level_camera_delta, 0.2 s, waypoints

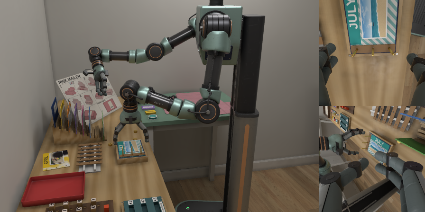R -277 417 1411, 27 65 -71, -42 75 52, 10, tips 0 -14 146, 12 13 146, -12 13 146. L -126 566 1174, -3 99 11, 99 2 10, 118, tips 0 68 146, 12 -67 147, -12 -67 147. Base. Camera 668, 0 33 94, 100 1 0

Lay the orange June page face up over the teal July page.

R500500500500499501499t500500500i500500500m500500500 L499483500500500500501t500500499i500500500m500500500 B500500500
